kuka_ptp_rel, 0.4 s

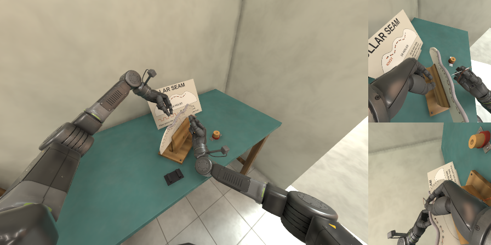R joints 58 9 -85 78 114 51 73, 591 115 201, 41 64 65, 91 -18 -38, 0, tips 15 40 124, 16 54 126, 7 44 70, -10 41 63, -21 40 57. L joints 77 40 -51 63 93 -78 21, 613 231 196, -32 -56 -76, -95 19 26, 1, tips 15 -35 125, 16 -59 125, 7 -44 74, -9 -40 66, -21 -39 59. Torso joints 241. Base. Head 14 35. Camera 123 24 578, 73 20 -65, 25 -97 -2

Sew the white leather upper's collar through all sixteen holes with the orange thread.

R: PTP_REL {A1 -0.32, A2 -2.26, A3 0.09, A4 -3.36, A5 -3.06, A6 0.65, A7 3.86}
L: GRIP(0.2)
